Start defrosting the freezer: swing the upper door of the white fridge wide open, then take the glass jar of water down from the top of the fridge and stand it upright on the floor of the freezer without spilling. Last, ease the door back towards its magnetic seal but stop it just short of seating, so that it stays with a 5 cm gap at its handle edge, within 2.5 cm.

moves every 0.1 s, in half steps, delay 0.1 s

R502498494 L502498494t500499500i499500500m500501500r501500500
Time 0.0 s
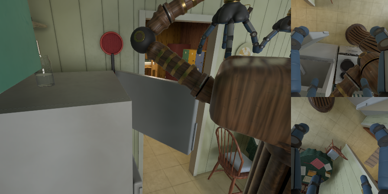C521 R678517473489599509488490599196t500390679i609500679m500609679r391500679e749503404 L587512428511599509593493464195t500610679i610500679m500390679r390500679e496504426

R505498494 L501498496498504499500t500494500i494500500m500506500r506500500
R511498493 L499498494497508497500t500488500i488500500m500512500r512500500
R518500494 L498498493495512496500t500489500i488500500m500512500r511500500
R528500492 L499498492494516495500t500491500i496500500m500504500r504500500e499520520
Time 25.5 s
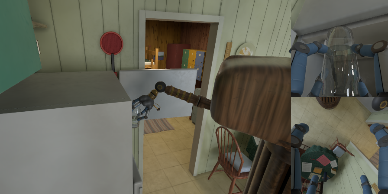C521 R720517466489599508488490599196t500390679i609500679m500609679r391500679e770507385 L478644515436576496558546432086t500553678i551498678m503447677r445502678e616608476

L433552455500490500500
L426534446502492501500
L421518442t501469487e440516507
L418508439500498500500e435512509
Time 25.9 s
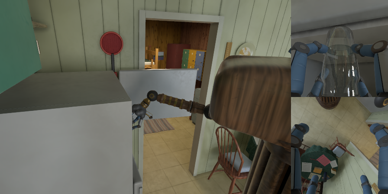C521 R720517466489599508488490599196t500390679i609500679m500609679r391500679e770507385 L463654506436577492562545436086t500553678i551498678m503447677r445502678e604612477

L418502439500498500500e431504510
L417498441t501470488i464523483r542484482
L415496442502498501500
L417496444
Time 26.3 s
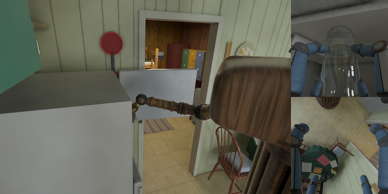C521 R720517466489599509488490599196t500390679i609500679m500609679r391500679e770507385 L443656494437577491563545437086t500553678i551498678m503447677r445502678e587612479

L417496446
L419498448e426502495
L429502451e432506490
L439506457
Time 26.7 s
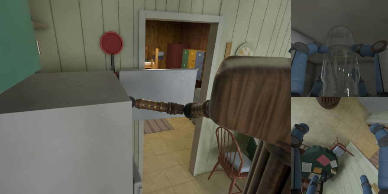C521 R720517466489599508488490599196t500390679i609500679m500609679r391500679e771507385 L424657483437577491564545438086t500553678i551498678m503447677r445502678e570611479

L451508465
L465510471
L478512476
L488512483
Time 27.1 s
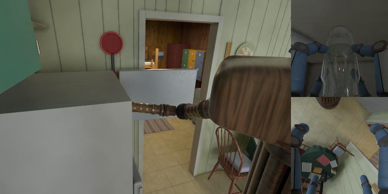C521 R720517466489599509488490599196t500390679i609500679m500609679r391500679e771507385 L413661476437577491564545438086t500553678i551498678m503447677r445502678e561612477

L496510486
L499510489
L501508490500498500500t501470488m476535485r541484483
hold
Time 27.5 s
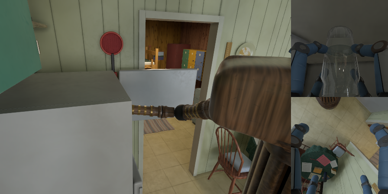C521 R721517466489599508488490599196t500390679i609500679m500609679r391500679e771507385 L412663474436576491563546438086t500552678i551498678m503446678r444501678e560613476

hold
hold
hold
Lt501485495i479508493m494521494r524494493
